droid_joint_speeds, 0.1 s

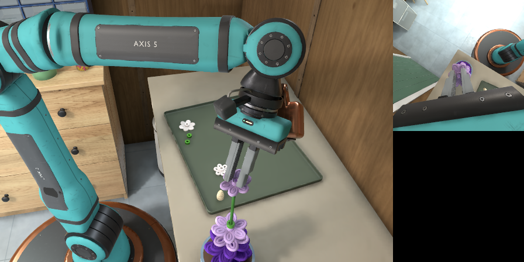R joints 37 -14 99 -24 102 -74, 339 -321 319, -35 -24 -91, -55 84 -1, 14. Camera 129 -660 785, 28 68 -67, 93 -38 -1

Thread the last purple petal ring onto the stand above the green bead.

[0.01, -0.02, 0.10, 0.01, -0.08, 0.03, 0.88]
